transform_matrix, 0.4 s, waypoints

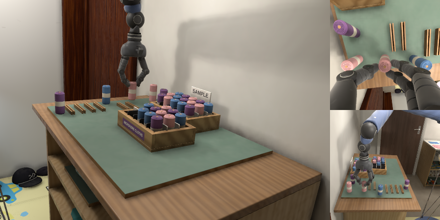R 694 284 105, -1 -1 -100, -99 -14 1, 22, tips 0 -26 176, 15 23 178, -15 13 177. Base. Camera 479 -918 339, 29 92 -28, 96 -28 8
matrix: 0.137 -0.990 -0.006 0.694 -0.990 -0.137 -0.006 0.284 0.005 0.007 -1.000 0.105; gripper: 0.022; thumb: 0.000 -0.026 0.176; index: 0.015 0.023 0.178; middle: -0.015 0.013 0.177
base: 0.000 0.000 0.000

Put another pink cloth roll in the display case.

matrix: 0.276 -0.961 -0.012 0.683 -0.961 -0.275 -0.014 0.208 0.010 0.015 -1.000 0.142; gripper: 0.007; thumb: 0.000 -0.019 0.174; index: 0.015 0.017 0.176; middle: -0.015 0.008 0.176
base: 0.000 0.000 -0.001
